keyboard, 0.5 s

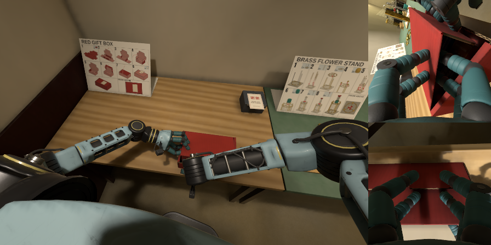R 46 626 217, 6 94 35, -99 0 17, 28, tips 19 -23 131, 19 22 131, -19 24 132, -19 -23 131. L 14 601 304, 93 34 -14, -36 88 -31, 1, tips 19 11 128, 19 -6 126, -19 -6 126, -19 9 128. Base. Head 20 54. Camera 1473, 0 81 58, 100 0 0

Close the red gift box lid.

R> d21 r38 s16 k4 j1 middle 0 -2 -1 L> x1 ring 0 -1 -1
